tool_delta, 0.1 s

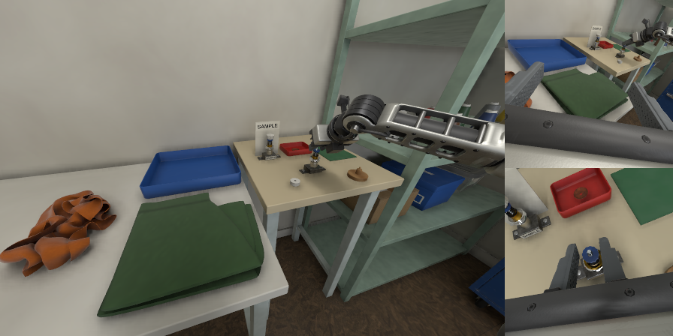R 212 209 514, -7 65 76, 100 0 8, 28. L -330 116 50, 48 7 88, 88 -2 -48, 110. Base. Camera 299, 0 49 87, 100 0 0

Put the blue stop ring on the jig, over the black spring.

R500500500500500500509 B500500500
